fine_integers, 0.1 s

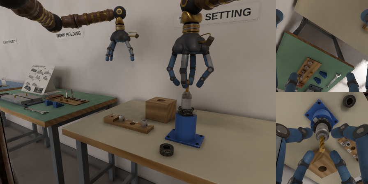R 537 -217 239, 0 0 -100, -24 97 0, 61, tips 0 -41 179, 40 0 179, 0 40 179, -40 0 179. L 671 344 329, 0 0 -100, 0 -100 0, 195, tips 0 110 179, 110 0 179, 0 -110 179, -110 0 179. Camera -46 -514 336, 70 68 -21, 70 -72 -1
53721,-21671,23938,3808,-31181,8,6147,0,-4084,17893,3999,-7,17855,-6,4023,17877,-4021,-1,17876,67142,34381,32902,-31410,3,38,19540,0,10973,17884,10975,4,17883,-1,-10969,17886,-10983,4,17879

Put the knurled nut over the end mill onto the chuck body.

52349,-21585,27514,4931,-31027,6,7375,0,-4684,17897,4669,-7,17860,-6,4688,17884,-4688,-1,17875,67129,34414,32895,-31409,2,19,19540,0,10973,17884,10975,4,17883,-1,-10969,17886,-10983,4,17879
